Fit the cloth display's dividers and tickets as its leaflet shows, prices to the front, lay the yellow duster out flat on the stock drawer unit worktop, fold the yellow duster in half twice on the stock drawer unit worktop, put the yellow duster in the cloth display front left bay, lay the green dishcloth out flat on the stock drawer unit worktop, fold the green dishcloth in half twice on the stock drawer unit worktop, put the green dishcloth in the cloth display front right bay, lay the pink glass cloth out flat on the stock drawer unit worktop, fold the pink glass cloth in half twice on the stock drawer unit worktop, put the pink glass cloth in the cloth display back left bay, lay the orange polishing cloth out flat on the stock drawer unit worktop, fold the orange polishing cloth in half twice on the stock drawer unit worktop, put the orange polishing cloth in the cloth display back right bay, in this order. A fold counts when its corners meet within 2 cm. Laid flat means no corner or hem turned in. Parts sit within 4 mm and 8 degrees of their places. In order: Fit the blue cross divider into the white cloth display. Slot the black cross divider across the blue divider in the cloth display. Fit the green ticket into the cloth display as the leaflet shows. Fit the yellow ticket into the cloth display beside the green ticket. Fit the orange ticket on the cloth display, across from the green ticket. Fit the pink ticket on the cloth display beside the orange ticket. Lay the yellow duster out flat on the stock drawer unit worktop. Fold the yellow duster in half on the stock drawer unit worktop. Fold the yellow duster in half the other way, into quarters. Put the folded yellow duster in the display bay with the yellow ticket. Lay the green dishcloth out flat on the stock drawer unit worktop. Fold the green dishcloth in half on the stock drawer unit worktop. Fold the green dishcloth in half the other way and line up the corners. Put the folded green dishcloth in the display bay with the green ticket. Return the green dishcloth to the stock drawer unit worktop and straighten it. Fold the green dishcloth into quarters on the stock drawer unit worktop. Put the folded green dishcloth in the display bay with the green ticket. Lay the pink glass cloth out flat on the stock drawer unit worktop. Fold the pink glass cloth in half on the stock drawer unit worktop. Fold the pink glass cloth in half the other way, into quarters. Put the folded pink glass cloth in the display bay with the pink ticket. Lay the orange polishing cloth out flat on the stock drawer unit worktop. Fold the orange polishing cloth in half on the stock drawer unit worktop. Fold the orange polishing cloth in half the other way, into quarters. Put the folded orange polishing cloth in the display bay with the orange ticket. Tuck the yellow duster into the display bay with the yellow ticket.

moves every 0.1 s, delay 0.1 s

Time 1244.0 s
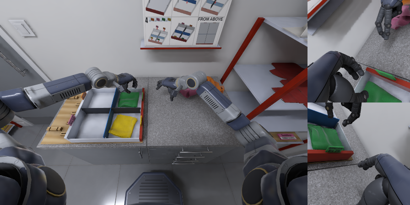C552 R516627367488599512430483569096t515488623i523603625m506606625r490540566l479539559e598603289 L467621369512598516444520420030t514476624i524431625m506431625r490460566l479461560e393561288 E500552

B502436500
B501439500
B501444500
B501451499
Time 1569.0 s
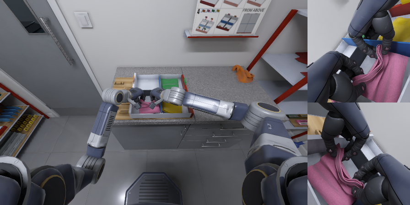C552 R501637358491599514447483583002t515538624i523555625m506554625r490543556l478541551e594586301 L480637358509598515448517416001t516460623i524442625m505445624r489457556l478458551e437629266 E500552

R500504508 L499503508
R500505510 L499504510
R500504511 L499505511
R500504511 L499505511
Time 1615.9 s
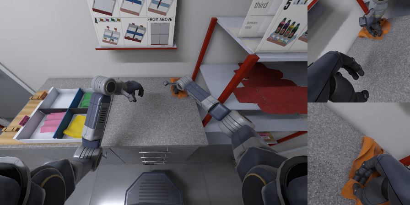C552 R540656395500600501507499600000t517545620i523559623m506560622r491540560l479540555e580601300 L477621353507599510443513419030t515475625i524431626m506431626r490460566l478461560e434625275 E500552

Rm500495499l500500498
Rt501511496i499493499m500494498r500501498l500501498
R500504497i499493498m500493497l500501498
Rt501512495i499492498
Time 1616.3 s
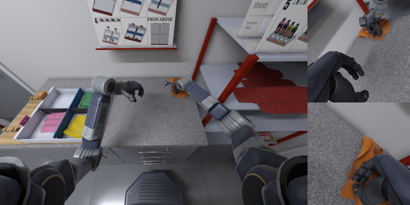C552 R540656395500600501507499600000t516544621i523558624m506559624r490541557l479541552e580601300 L477621353507599510443513419030t515475625i524431626m506431626r490460566l478461560e434625275 E500552

Rr499501499l500501499
hold
R500504497t501513495r500501499
Rm500493498r500502499
Rm500493497
Ri498491497m499492497
Rt501514494
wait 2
R499499495499499500500 L497499497499499498500
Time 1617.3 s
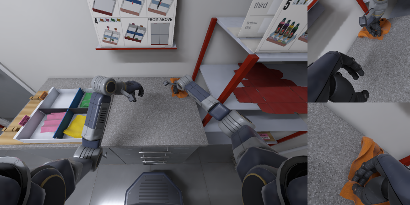C552 R540656395500600501507499600000t516544622i523558624m506558624r490543556l478542551e580601300 L477621353507599510443513419030t515475625i524431626m506431626r490460566l478461560e434625275 E500552

R497492491500498499500 L493499494498498496500
R495484488501498499500i499490497 L488499491497497494500
R493478485502497500500 L486499489496497493500t500502500i500499500m500499500
R490478483502496500500m500493497 L486499488496497492500
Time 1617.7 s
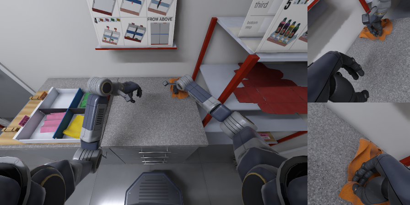C552 R538651391500600502504498600000t516544622i523558625m506557624r490543556l478542551e583602297 L473621350514599507447514416030t515475625i524431626m506431626r490460566l478461560e434627271 E500552

R487481482501496500500m500492497 L487500490496497491500t500502500i500498500m500498500
R486483482501496500500 L487500492495497491500
R486483482501496500500t502514494i498491497 L487500492495498492500t500502500i500498500m500498500
R485483482501496500500t502515494e505498500 L488500491495498492500
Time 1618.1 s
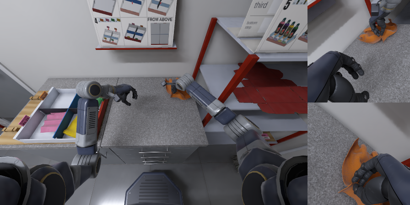C552 R533643384500600505498495600000t515544622i524557625m506556624r490543556l478542551e586603295 L468621346527596502452515413034t515477625i524429626m506429626r490460566l478461560e434628267 E500552

R486483482501496500500i498490497e504497501 L488500491495497492500t500503500i500498500m500498500
R486483482501496500500e502498500 L488500491495497492500
R485482482501496500500m500492496 L488500491495498491500t500502500i500498500m500498500
R487481483501497500500t502516493 L489501492496498491500
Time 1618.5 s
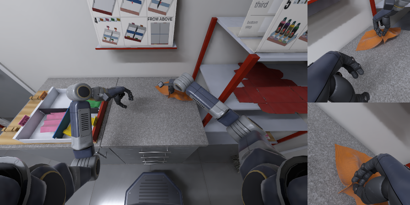C552 R527636376500600507492493599000t515544622i523557625m506556624r490543556l478542551e587602295 L464621343539592496458514411038t515480625i524427626m506427626r490460566l478461560e434629264 E500552

R489480484501498500500i498489496 L491501493496498492500t500502500i500498500m500498500
R490479485501498500500 L493501494496497492500
R491478485502498500500 L495501495497497492500t500502500i500498500m500498500
R492477484t502516493 L496501495497498493500
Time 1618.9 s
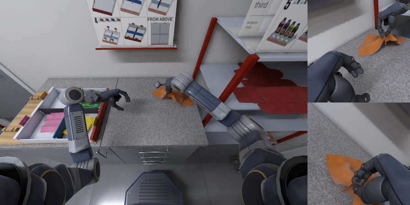C552 R522627370499600509488491599000t515545622i524557625m506556624r490543556l478542551e588601295 L460621340551586493463514408042t515482625i524425626m506424626r490460566l478461560e435630261 E500552

R492477483501499500500e502492505 L496501494497498493500t500502500
R491477484501498500500e502491506 L495502494497497492500m500499500
R492477484501498501500e500492506 L495502494497497492500i500498500m500499500
R492477484501498501500 L496501494497498492500t500501500
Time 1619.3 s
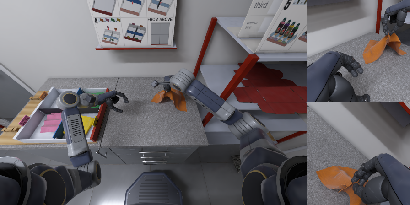C552 R519618364499599511486489598000t515545622i524557625m506556624r490543556l478542551e588598297 L459622338559580492468514406045t515483625i524423626m506423626r490460566l478461560e436631259 E500552

R492477484501498500500 L495501495497498492500t500502500m500498500
R492478484501499500500 L495502495497497492500
R492478485502499500500 L496502495497497493500i500499500
R493477486 L497501495497498493500
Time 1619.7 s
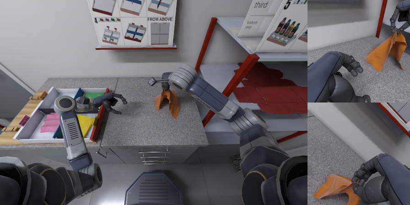C552 R515608357498599513484487598000t516545622i524557625m506556624r490543556l478542551e587595300 L457622336569572490473513405048t515485625i524422626m507421626r490460566l478461560e437632257 E500552

R493477486501499500500m499492496e496487510 L498500496497498493500
R495475487502500500500e497485510 L499501498497498493500
R497474488502501500500 L501502498498498493500
R497474489502501501500 L501502498498499494500
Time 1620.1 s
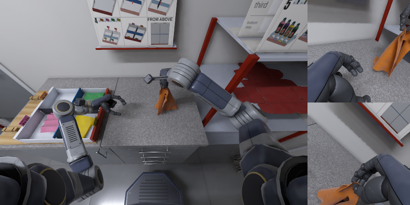C552 R512598352498599516483484597000t516545622i524557625m506556624r490543556l478542551e585590304 L457623335577563490477512403049t515485625i524421626m507421626r490460566l478461560e439632255 E500552

R497473489502500500500 L501501498498499494500
R498473489502500500500 L502501498498498494500
R498474489502501500500 L502501498498498494500
R498474489502501500500e494480510 L502501497498499494500
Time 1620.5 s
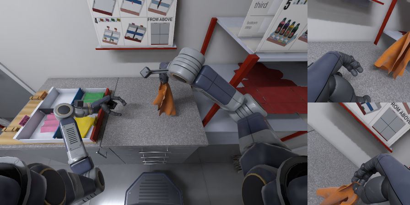C552 R511585347497598519484480597000t516545622i524557625m506556624r490543556l478542551e581583309 L457623335583554490481511402049t515485625i524421626m507421626r490460566l478461560e440633252 E500552

R497473489502501500500e498474509 L502501497498499494500
R497473489503501501500e501469507 L502502498498498494500
R497475489e503468505 L501502498498498494500
R499481491501501500500e502474504 L501501498499499495500
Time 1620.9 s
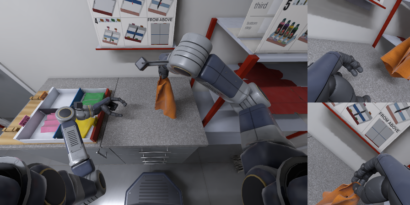C552 R510575343497597523486477596000t516545622i524557625m506556624r490543556l478542551e581573312 L458624334588547490484509402049t515485625i524421626m507421626r490460566l478461560e442633251 E500552

R499486494501501500500e501481502 L501500498499499497500
R499493497501500500500
hold
R501500499
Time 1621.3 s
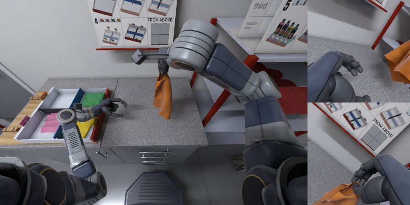C552 R509569341497597525486475596000t516545622i524557625m506556624r490543556l478542551e581565313 L459625334590542491486508401049t515485625i524421626m507421626r490460566l478461560e443634249 E500552

hold
hold
hold
hold
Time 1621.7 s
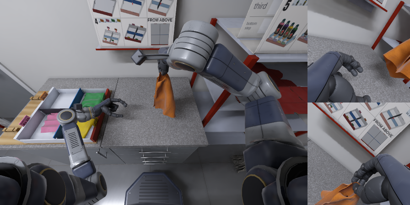C552 R509569341497597525486475596000t516545622i524557625m506556624r490543556l478542551e581565313 L459625334590542491486508401049t515485625i524421626m507421626r490460566l478461560e443634249 E500552

hold
hold
hold
hold
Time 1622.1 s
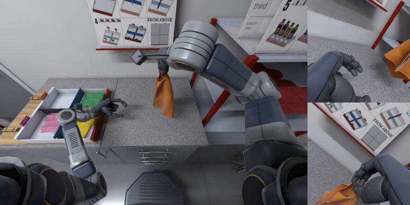C552 R509569341497597525486475596000t516545622i524557625m506556624r490543556l478542551e581565313 L459625334590542491486508401049t515485625i524421626m507421626r490460566l478461560e443634249 E500552

hold
hold
hold
hold
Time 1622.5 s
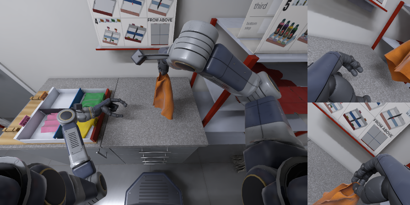C552 R509569341497597525486475596000t516545622i524557625m506556624r490543556l478542551e581565313 L459625334590542491486508401049t515485625i524421626m507421626r490460566l478461560e443634249 E500552

hold
hold
hold
hold
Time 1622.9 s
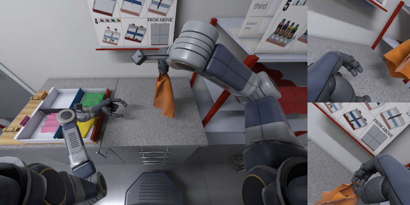C552 R509569341497597525486475596000t516545622i524557625m506556624r490543556l478542551e581565313 L459625334590542491486508401049t515485625i524421626m507421626r490460566l478461560e443634249 E500552

hold
hold
hold
hold
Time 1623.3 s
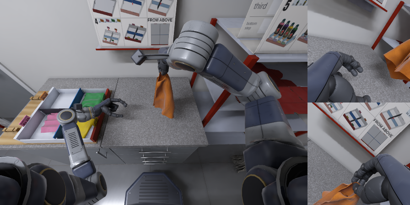C552 R509569341497597525486475596000t516545622i524557625m506556624r490543556l478542551e581565313 L459625334590542491486508401049t515485625i524421626m507421626r490460566l478461560e443634249 E500552

hold
hold
hold
hold
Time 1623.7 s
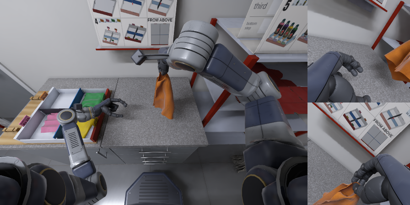C552 R509569341497597525486475596000t516545622i524557625m506556624r490543556l478542551e581565313 L459625334590542491486508401049t515485625i524421626m507421626r490460566l478461560e443634249 E500552

hold
hold
hold
hold
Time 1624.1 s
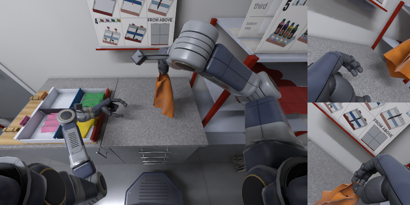C552 R509569341497597525486475596000t516545622i524557625m506556624r490543556l478542551e581565313 L459625334590542491486508401049t515485625i524421626m507421626r490460566l478461560e443634249 E500552

hold
hold
hold
hold
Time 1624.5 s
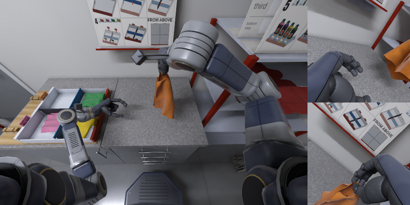C552 R509569341497597525486475596000t516545622i524557625m506556624r490543556l478542551e581565313 L459625334590542491486508401049t515485625i524421626m507421626r490460566l478461560e443634249 E500552

hold
hold
hold
hold
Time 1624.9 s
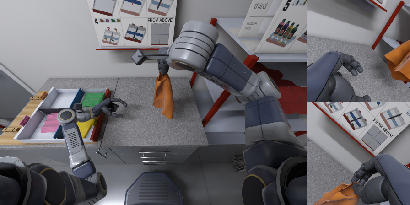C552 R509569341497597525486475596000t516545622i524557625m506556624r490543556l478542551e581565313 L459625334590542491486508401049t515485625i524421626m507421626r490460566l478461560e443634249 E500552

hold
hold
hold
hold
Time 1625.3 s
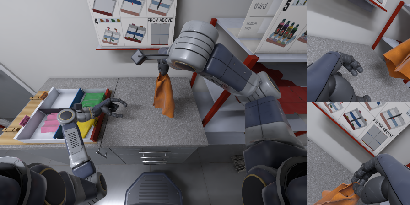C552 R509569341497597525486475596000t516545622i524557625m506556624r490543556l478542551e581565313 L459625334590542491486508401049t515485625i524421626m507421626r490460566l478461560e443634249 E500552

hold
hold
hold
hold
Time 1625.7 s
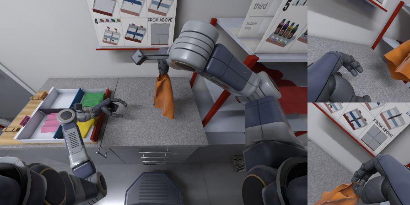C552 R509569341497597525486475596000t516545622i524557625m506556624r490543556l478542551e581565313 L459625334590542491486508401049t515485625i524421626m507421626r490460566l478461560e443634249 E500552

hold
hold
hold
hold
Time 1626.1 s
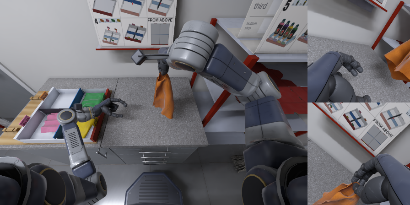C552 R509569341497597525486475596000t516545622i524557625m506556624r490543556l478542551e581565313 L459625334590542491486508401049t515485625i524421626m507421626r490460566l478461560e443634249 E500552

hold
hold
hold
hold
